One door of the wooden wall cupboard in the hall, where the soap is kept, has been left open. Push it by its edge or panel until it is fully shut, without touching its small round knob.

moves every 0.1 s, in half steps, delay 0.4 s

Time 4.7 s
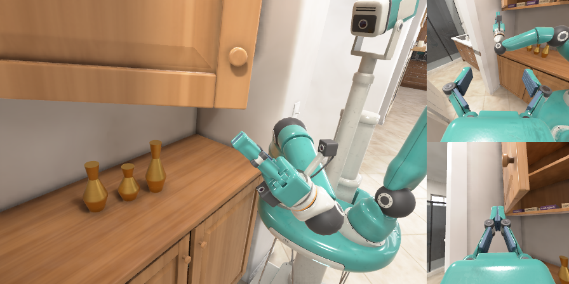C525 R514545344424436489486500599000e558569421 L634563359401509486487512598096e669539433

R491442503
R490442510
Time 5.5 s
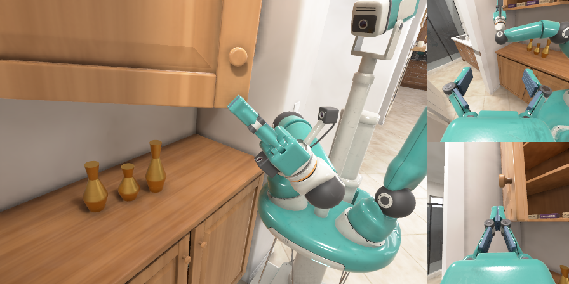C525 R510530349424436489486500599000e556564427 L634563359401508486487512598096e669539433

R472496590499514499500
R467498597500516497500
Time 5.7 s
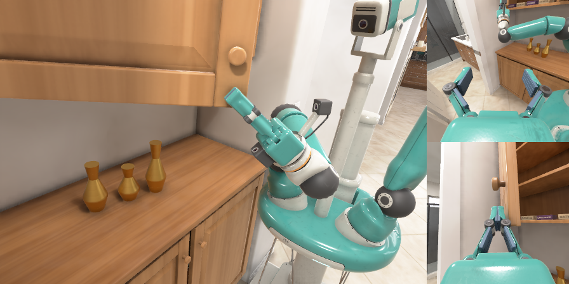C525 R509530354424436490488500599000e555560432 L634563359401508486487512598096e670539433

R460498598500518497500
R456496596499518496500
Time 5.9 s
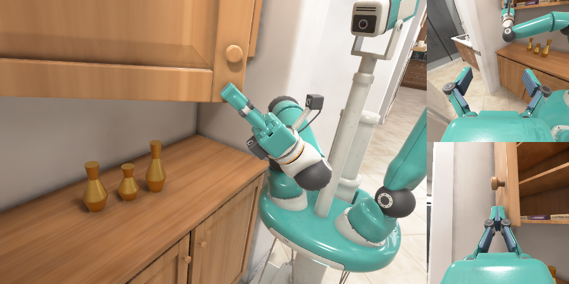C525 R507529363423436494492500600000e553556438 L634563359401508486487512598096e670539433

R452496592499518496500
R451498588500516497500
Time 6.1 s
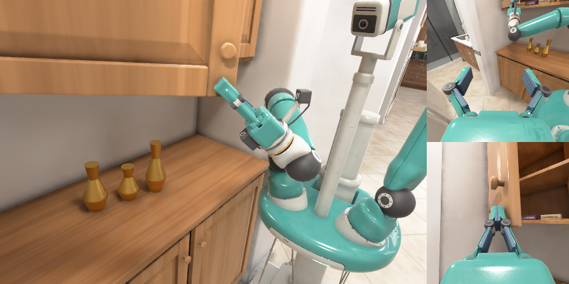C525 R503529374422437498498500600000e551552445 L634563359401508486487512598096e670539433

R448498582499516499500
R447496575497516497500
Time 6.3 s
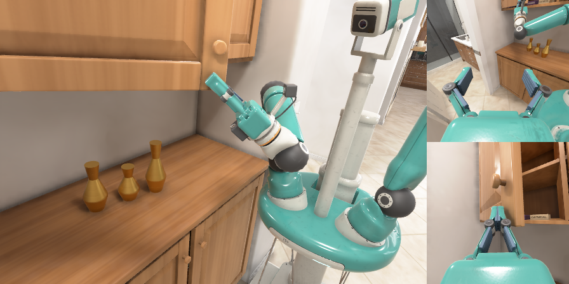C525 R499529384422438503505500600000e549549452 L634563359401509486487512598096e670539433

R447496566499514496500
R449498562500512497500
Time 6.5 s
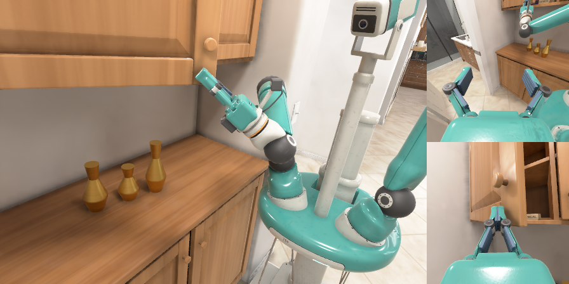C525 R493529394421439508511499599000e546547459 L634563359401508486487512598096e670539433

R450498558499512499500
R452498551499512499500
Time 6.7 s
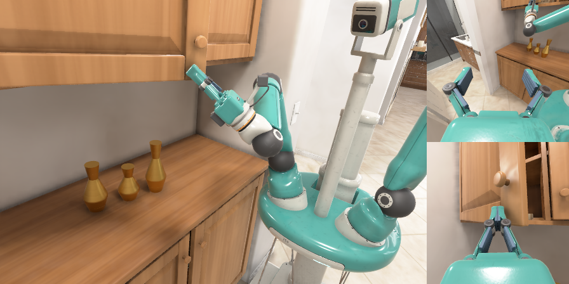C525 R487529403422439513517500599000e545546464 L634563359401508486487512598096e669539433

R453498544500510497500
R456498538500510497500
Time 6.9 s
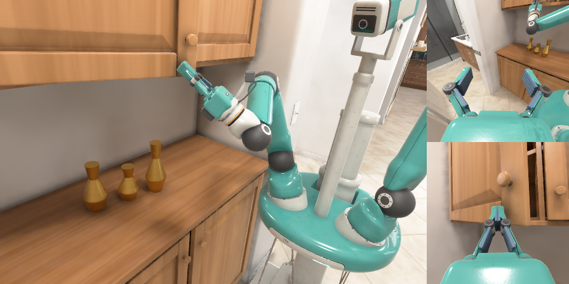C525 R481529410422440517521500598000e543546468 L634563359401508486487512598096e669539433

R459496536499508499500
R462498533499508499500
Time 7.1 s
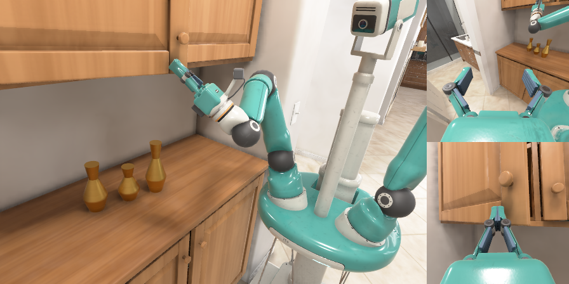C525 R476529415422441521526500597000e542546470 L634563359401508486487512598096e669539433

R465498530499508499500
R468498525499506499500
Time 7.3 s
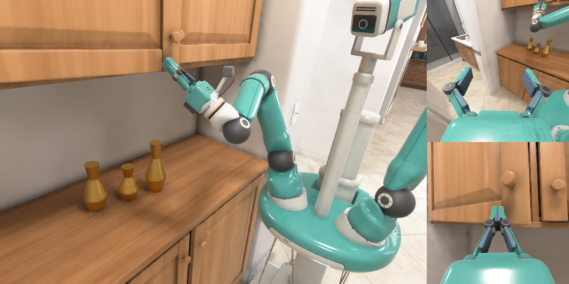C525 R471529420423441524529500596000e540546472 L634563359401508486487512598096e669539433

R473498520499504499500
R477498516501504499500
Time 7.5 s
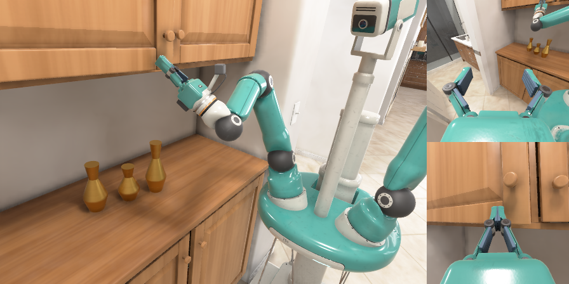C525 R466529424423442526532500595000e539547473 L634563359401508486487512598096e669539433

R481498512501504499500
R486498511
